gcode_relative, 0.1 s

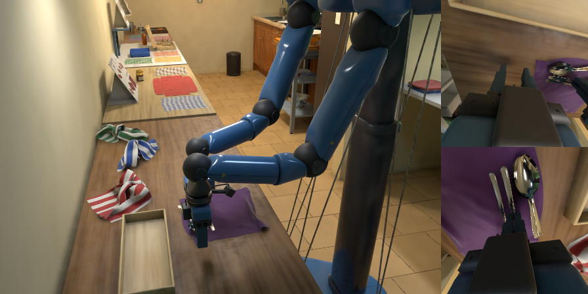R 513 40 831, 1 0 -100, 100 5 1, 7. L 542 245 877, 0 0 -100, -1 -100 0, 35. Base. Camera 647 1065 1540, -18 -89 -42, -98 21 -2

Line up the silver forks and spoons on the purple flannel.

T1 G91 G1 X-4.6 Y-1.0 Z2.1 A0.0 B0.0 C0.0 S4.9
